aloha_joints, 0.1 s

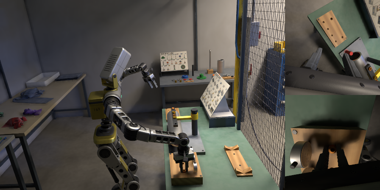R joints 71 68 -87 68 -91 74 83, 449 -512 850, 0 0 -100, -99 -12 0, 21. L joints 107 84 -83 125 -91 90 -101, 392 340 1099, 41 0 -91, 55 -80 25, 56. Torso joints 423. Base. Camera 202 -1639 1775, 4 94 -35, 99 -8 -10
[1.862, 1.462, -1.442, 2.187, -1.581, 1.578, -1.770, 0.51, 1.247, 1.193, -1.517, 1.192, -1.587, 1.300, 1.445, 0.19, 0.423, 0.000, 0.000, 0.000]

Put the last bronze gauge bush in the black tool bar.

[1.862, 1.462, -1.442, 2.187, -1.581, 1.578, -1.771, 0.51, 1.290, 1.215, -1.500, 1.244, -1.599, 1.357, 1.472, 0.08, 0.423, 0.000, 0.000, 0.000]
